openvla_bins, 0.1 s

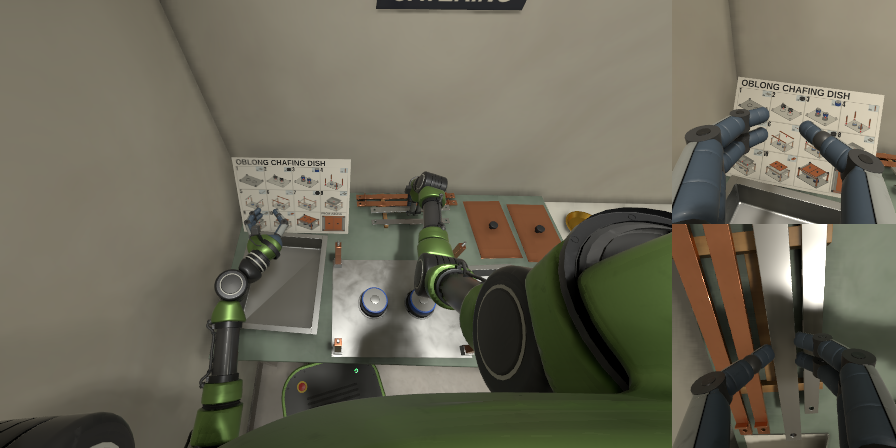R 299 -65 1064, 0 53 85, 3 85 -53, 18, tips 0 -17 144, 12 18 146, -12 18 146. L -200 -29 772, -10 -78 62, 99 -9 6, 31, tips 0 24 145, 12 -23 146, -12 -24 146. Base. Camera 930, 0 -53 -85

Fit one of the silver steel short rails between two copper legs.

118 139 117 128 126 125 7 128 128 128 128 128 128 128 128 128 128 128 128 128 128 128 63 128 128 128 128 128 128 128 128 128 128 128 128
